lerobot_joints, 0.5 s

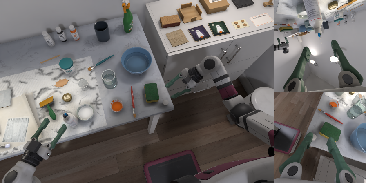R joints 32 8 75 -124 98 -79, 462 -19 94, -5 71 -70, 99 11 4, 44. L joints -2 60 49 -28 71 74, 427 505 160, 79 -57 -21, 58 81 -2, 64. Torso joints 701. Camera 169 231 868, 39 -11 -91, -28 -96 -1
{"right_j1.pos": 32.4, "right_j2.pos": 7.8, "right_j3.pos": 75.0, "right_j4.pos": -124.3, "right_j5.pos": 98.3, "right_j6.pos": -79.2, "right_grip.pos": 44, "left_j1.pos": -2.3, "left_j2.pos": 60.5, "left_j3.pos": 49.0, "left_j4.pos": -28.2, "left_j5.pos": 71.1, "left_j6.pos": 73.6, "left_grip.pos": 64, "t1.pos": 701.3}

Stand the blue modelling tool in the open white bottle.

{"right_j1.pos": 32.5, "right_j2.pos": 7.9, "right_j3.pos": 74.9, "right_j4.pos": -124.4, "right_j5.pos": 98.2, "right_j6.pos": -79.2, "right_grip.pos": 44, "left_j1.pos": -10.2, "left_j2.pos": 67.6, "left_j3.pos": 50.6, "left_j4.pos": -18.5, "left_j5.pos": 74.9, "left_j6.pos": 72.2, "left_grip.pos": 70, "t1.pos": 701.2}
